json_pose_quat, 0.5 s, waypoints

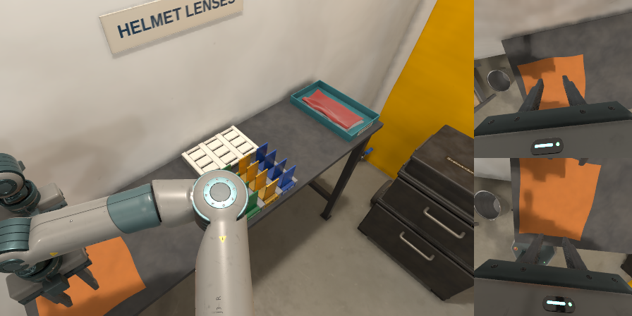R 488 9 122, 0 0 -100, 38 -93 0, 50. L 648 74 120, -1 0 -100, 37 -93 -1, 50. Base. Camera 206 -281 829, 63 -18 -76, -26 -97 1
{"right": {"position": [0.488, 0.009, 0.122], "rotation": [0.001, 0.981, 0.193, -0.002], "gripper": 0.050}, "left": {"position": [0.648, 0.074, 0.120], "rotation": [0.003, -0.982, -0.191, 0.004], "gripper": 0.050}, "base": [0.000, 0.000, 0.000]}

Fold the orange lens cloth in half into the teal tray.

{"right": {"position": [0.489, 0.018, 0.013], "rotation": [-0.003, 0.986, 0.169, 0.001]}, "left": {"position": [0.653, 0.076, 0.012], "rotation": [0.000, -0.986, -0.165, 0.003]}}
